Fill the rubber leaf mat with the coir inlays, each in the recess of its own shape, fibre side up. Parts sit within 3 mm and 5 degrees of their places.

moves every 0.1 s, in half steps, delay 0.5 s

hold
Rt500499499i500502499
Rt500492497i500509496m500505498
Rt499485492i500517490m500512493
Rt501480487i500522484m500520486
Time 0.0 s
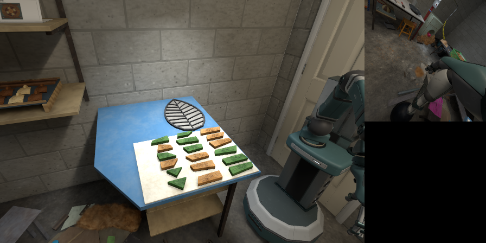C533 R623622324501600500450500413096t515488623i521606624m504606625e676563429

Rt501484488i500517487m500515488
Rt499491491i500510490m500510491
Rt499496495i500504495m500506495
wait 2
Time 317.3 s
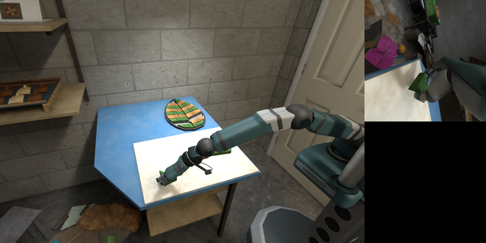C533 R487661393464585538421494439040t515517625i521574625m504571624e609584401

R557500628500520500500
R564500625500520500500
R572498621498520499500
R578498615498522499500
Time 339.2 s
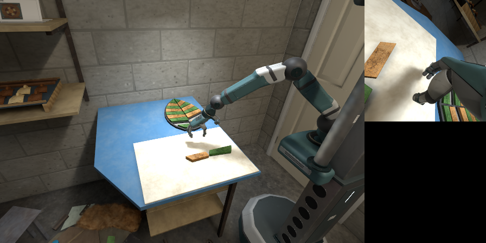C533 R526660464513599508401512507056t515511624i521582626m504582625e620556446

R510492485484526491500t500477499i499519500m500524500
R515488474475540487500t500471494i500533491m500529495
R519486469471550482500t503471488i500526488m500529488
R521486466470558479500t503479489i500517490
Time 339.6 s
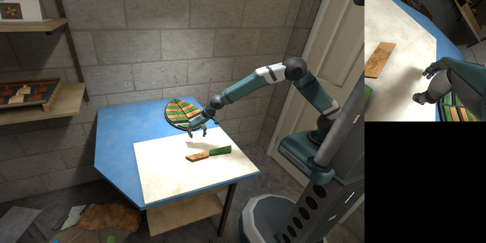C533 R526660464513599508401513507056t515511624i521582626m504582625e620556446

R521484466472564478500t500489492i500510493m500511493
R522486469474568477500t498496496
R521486470477568477500t498499499
R519490472481568475500
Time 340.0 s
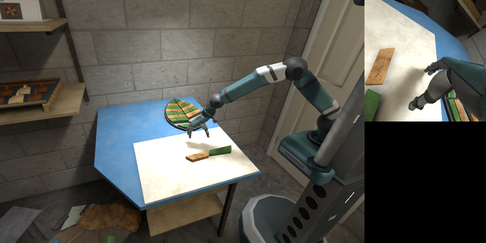C533 R528658459520598491406522526096t515485622i521610622m504609623e620555445

R520492475484570474500
R519496479489570473500
R521498480492570473500
R521500483497570473500
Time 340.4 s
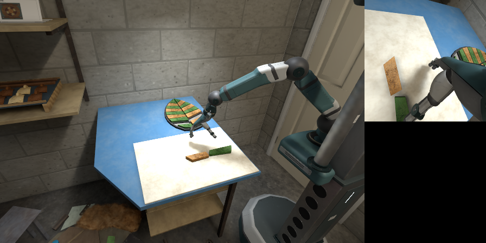C533 R533655452523589461431543558096t516469612i521623613m504624614e620555444

R522504486501570471500
R524506490503570471500
R523510492509570470500
R525512493512568469500
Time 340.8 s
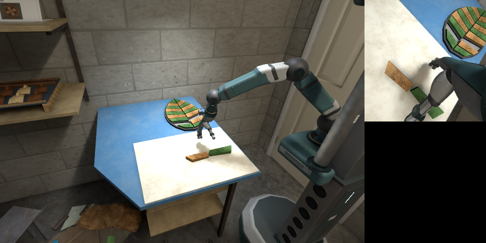C533 R537653446514581442476559577096t515469612i521624612m504625613e619556442

R526514494516566470500
R529516496521566470500
R531518497523566470500
R533520498526564469500
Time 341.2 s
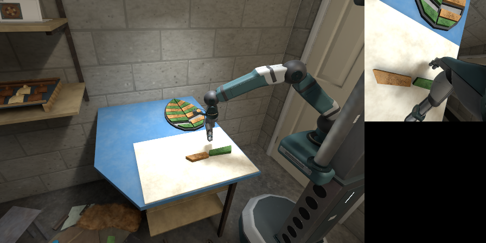C533 R541654443500580440529558576096t515469612i521624612m504625613e616559441

R533522498529560469500
R533522498531556470500
R532522500531550473500
R524516500525538481500
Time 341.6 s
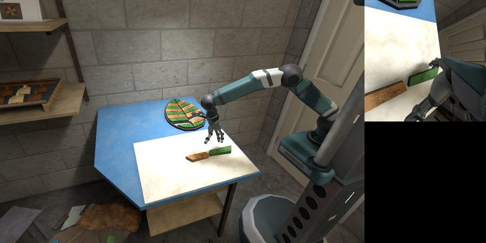C533 R546658442491588453573538557096t515469612i521624612m504625613e613563440

R516510501516524487500
R509504501510512492500
R504502501505506496500
hold
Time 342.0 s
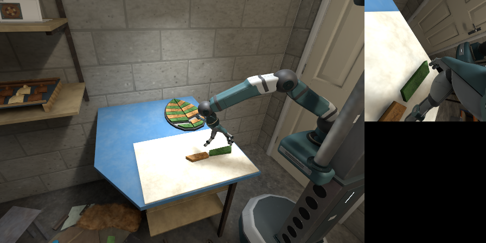C533 R553662443495597476596511525096t515469612i521624612m504625613e608569439

hold
hold
R500510500t500502501i500498501m500499500
R498518499t500505503i500496502m500497501
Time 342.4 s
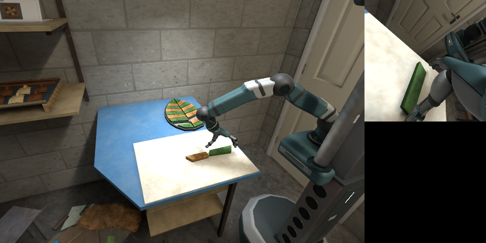C533 R557664444501599488600500510096t515469612i521624612m504625613e607571438

R498526499t500502501i500498501m500499501
R499528502t500503502i500498502m500499501
R500524500t500505503i500496502m500498501
R500518500t500498499i500501499m501500500
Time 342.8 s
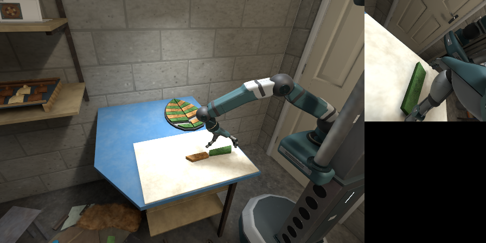C533 R557665444501599488600500509096t516469612i521623613m504624613e607572438

R500510500m500501500
Ri500503499
hold
Rt500504502i500495503m500494504
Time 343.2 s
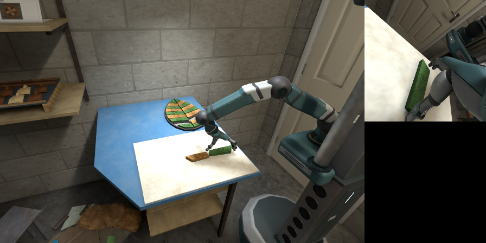C533 R557671444501599488600500509096t515474615i521620615m504622615e605575438

Rt500512507i500487509m500488508
Ri500487508m500488508
Rt500505504i500499500m500491505
Rt500499498i500496500m500503497
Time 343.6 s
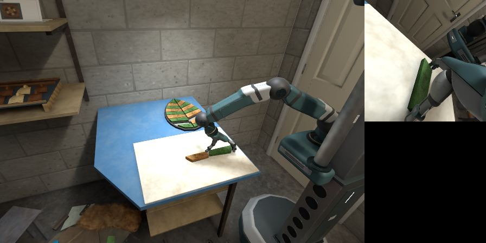C533 R556672444501599488600500509096t515471613i521623613m504623615e605575438

Rt500503500i500494502m500503497
Rt500506501i500492503
Ri500494503m500499499
Rt500507503i500491505m500496502
